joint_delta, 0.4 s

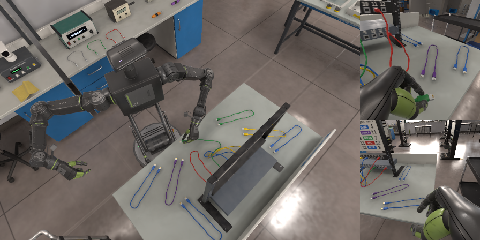R joints 85 108 -82 103 138 -65 -11, 330 -421 287, -12 63 -77, 98 18 0, 14, tips 15 26 124, 15 67 125, 6 44 74, -10 40 66, -22 39 60. L joints -7 58 -21 127 60 -38 39, 344 147 75, -11 -64 -76, -98 17 0, 2, tips 15 -34 124, 16 -58 125, 6 -45 63, -10 -43 57, -22 -42 52. Torso joints 450. Base. Camera 859 -54 1322, -47 17 -87, 44 90 -6

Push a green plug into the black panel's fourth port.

R500500500500500500500501t500500500i499500500m500500499r500500500l500500500 L460455623546343408719498t503483494i503516494m500500501r500500499l500500499 B500500500
